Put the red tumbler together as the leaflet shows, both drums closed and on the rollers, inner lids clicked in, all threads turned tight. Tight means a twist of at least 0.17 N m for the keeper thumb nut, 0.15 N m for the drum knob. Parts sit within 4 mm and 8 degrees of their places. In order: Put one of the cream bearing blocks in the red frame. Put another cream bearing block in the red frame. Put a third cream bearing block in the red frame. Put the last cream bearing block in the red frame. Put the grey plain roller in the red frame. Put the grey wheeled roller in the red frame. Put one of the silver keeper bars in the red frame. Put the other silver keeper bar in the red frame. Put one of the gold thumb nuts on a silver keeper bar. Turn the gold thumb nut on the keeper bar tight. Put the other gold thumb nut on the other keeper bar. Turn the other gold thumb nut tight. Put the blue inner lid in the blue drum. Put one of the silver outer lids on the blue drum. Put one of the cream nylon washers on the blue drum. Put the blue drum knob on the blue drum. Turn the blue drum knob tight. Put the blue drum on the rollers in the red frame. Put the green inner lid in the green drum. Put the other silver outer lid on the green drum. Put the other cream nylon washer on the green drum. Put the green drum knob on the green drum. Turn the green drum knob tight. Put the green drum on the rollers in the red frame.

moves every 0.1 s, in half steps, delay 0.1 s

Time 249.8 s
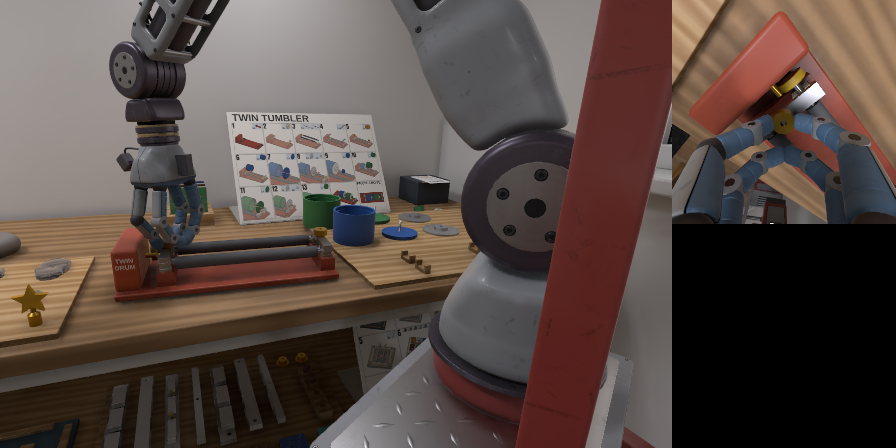C516 R438556403506600497540500592017t517484646i518516646m482505642r482495642e498433371

Ri500466482r500522487
R500500500500506500500t502524489i499467483m500478487r500521488
R499500496500530500500t502523489i499468483m500479487
R496500493500556500500i499469484m500480488r500520489
R494500492500564500500t501522490i499469485m500480489
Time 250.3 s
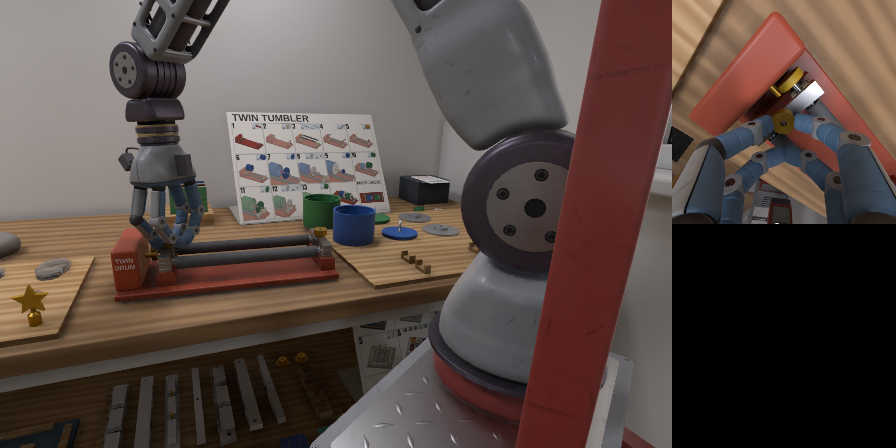C516 R438556403506600497548500588017t517484646i518517646m482505642r482495642e499433371

R494500494500556500500t501522490i499470485m500481489r500519490
R496500496500534500500i499470485
R499500499500514500500i499470485m500481489r500518490
Rt502520491i498471486m500482490
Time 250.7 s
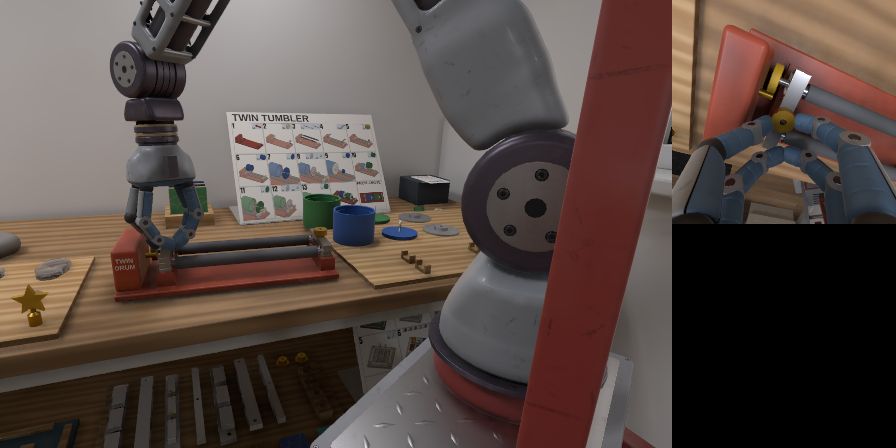C516 R437556401505600494577500564017t517484646i518517646m482505642r482495642e499433371

Rt502519491i498472486m500483491r500516491
Rt501514494i499479491m500488494r500512494
Rt500505498i499493498m500496498r500504498
Rt499500500i500500501m500500499r500499500
Rt500499500i500501500m500500499
R497500503m500500499
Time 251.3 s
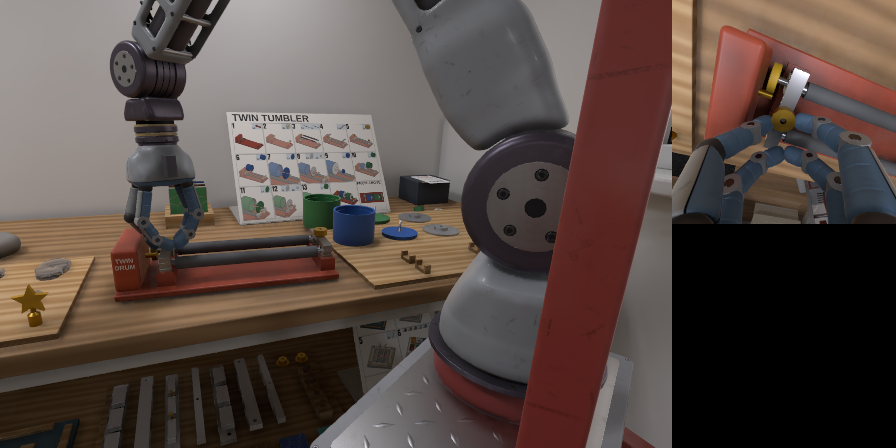C516 R437556401505600494578500563020t517482646i518518647m482506643r482493643e499433371

R497494503t501500499i500500499m500501500r500499500
R499486501t500498499i500502499m500502500r500498500
R500476500t500496500i500505500m500508502r500491502
R503472503t501495500i500505500m500512503r500489502
